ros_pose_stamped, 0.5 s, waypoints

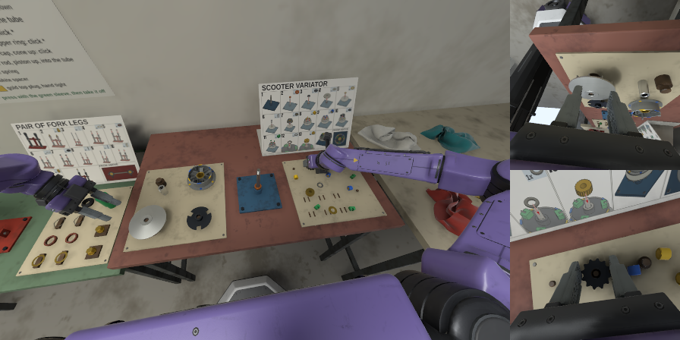R 562 -322 23, 57 -4 -82, -8 -100 0, 44. L 415 391 105, -15 -55 -82, 96 -27 0, 40. Base. Head -9 53. Camera 124 -11 605, 60 -9 -79, -15 -99 0
right_pose: {position: {x: 0.5619, y: -0.3221, z: 0.0233}, orientation: {x: 0.953, y: -0.038, z: 0.301, w: 0.011}}
right_gripper: {position: 0.0440}
left_pose: {position: {x: 0.4153, y: 0.3913, z: 0.1047}, orientation: {x: 0.759, y: 0.577, z: -0.240, w: 0.183}}
left_gripper: {position: 0.0404}
base: {forward: 0.0000, left: 0.0000, turn_left: 0.000}
head: {pan: -0.150, tilt: 0.919}

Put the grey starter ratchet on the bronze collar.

right_pose: {position: {x: 0.5466, y: -0.2894, z: 0.0833}, orientation: {x: 0.953, y: -0.038, z: 0.301, w: 0.011}}
right_gripper: {position: 0.0340}
left_pose: {position: {x: 0.4156, y: 0.3911, z: 0.1049}, orientation: {x: 0.759, y: 0.577, z: -0.240, w: 0.183}}
